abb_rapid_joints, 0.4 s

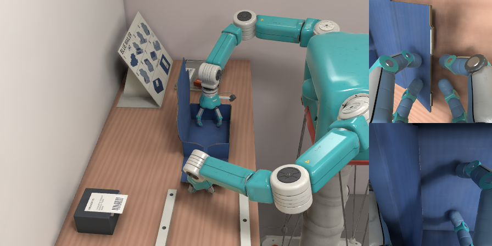R joints 87 40 -90 91 92 -74 25, 476 -132 906, 1 -3 -100, 73 69 -2, 79, tips 0 -47 124, 47 0 123, 0 46 123, -47 0 123. L joints 62 65 -69 90 115 -61 -19, 485 242 912, -1 -55 -83, -69 61 -39, 34, tips 0 23 123, 24 0 123, 0 -24 123, -24 0 123. Torso joints 460. Base. Camera 411 1330 1928, 9 -81 -58, -100 -8 -4
T_ROB_R: MoveAbsJ [87.1,39.6,-89.7,90.9,91.8,-74.5,24.6], vmax, fine, tool0;
T_ROB_R: g_MoveTo 79.4;
T_ROB_R: Set_thumb [0.0,-46.7,123.7];
T_ROB_R: Set_index [46.9,0.0,122.7];
T_ROB_R: Set_middle [0.0,46.1,123.1];
T_ROB_R: Set_ring [-46.9,0.0,123.2];
T_ROB_L: MoveAbsJ [61.9,64.8,-68.7,90.5,114.7,-60.5,-19.5], vmax, fine, tool0;
T_ROB_L: g_MoveTo 33.6;
T_ROB_L: Set_thumb [0.0,23.5,122.9];
T_ROB_L: Set_index [23.6,0.0,123.1];
T_ROB_L: Set_middle [0.0,-23.5,122.9];
T_ROB_L: Set_ring [-23.6,0.0,123.0];
Set_torso [460.2];
Set_base [0.0,0.0,0.0];

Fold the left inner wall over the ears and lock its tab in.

T_ROB_R: MoveAbsJ [86.9,38.6,-90.6,90.2,91.1,-74.6,24.9], vmax, fine, tool0;
T_ROB_R: g_MoveTo 81.1;
T_ROB_R: Set_thumb [0.0,-46.7,122.7];
T_ROB_R: Set_index [46.6,0.0,124.0];
T_ROB_R: Set_middle [0.0,47.3,123.4];
T_ROB_R: Set_ring [-46.8,0.0,122.5];
T_ROB_L: MoveAbsJ [63.5,62.0,-68.5,92.4,113.2,-59.1,-14.6], vmax, fine, tool0;
T_ROB_L: g_MoveTo 34.0;
T_ROB_L: Set_thumb [0.0,23.6,123.5];
T_ROB_L: Set_index [24.3,0.0,122.9];
T_ROB_L: Set_middle [0.0,-23.8,123.0];
T_ROB_L: Set_ring [-24.3,0.0,122.8];
